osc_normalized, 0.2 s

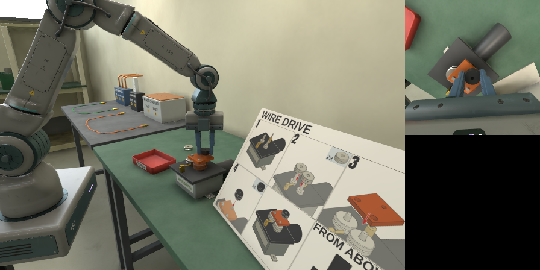R 553 37 969, 0 0 -100, 96 -29 0, 28. Camera 419 -656 1256, 17 93 -32, 98 -19 -2

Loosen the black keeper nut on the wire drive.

[-0.004, 0.002, 0.000, -0.001, -0.003, 0.661, 0.67]
